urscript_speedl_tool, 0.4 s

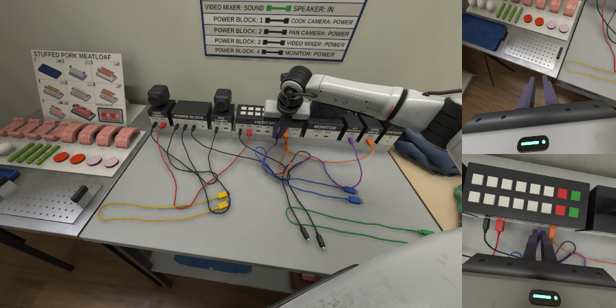R 174 433 540, 5 93 37, 99 0 -13, 11. L -475 338 142, -18 87 47, 93 0 36, 20. Base. Head -22 45. Camera 504, 0 71 71, 100 0 0

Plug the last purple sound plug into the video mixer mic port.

speedl(in_tool([0.014, 0.000, 0.005, 0.00, 0.00, 0.00]), a=5) # right
rq_move(255) # right
speedl(in_tool([0.000, 0.000, 0.000, 0.00, 0.00, 0.00]), a=5) # left
rq_move(216) # left
set_base([0.000, 0.000, 0.000])
set_head([0.00, 0.00])
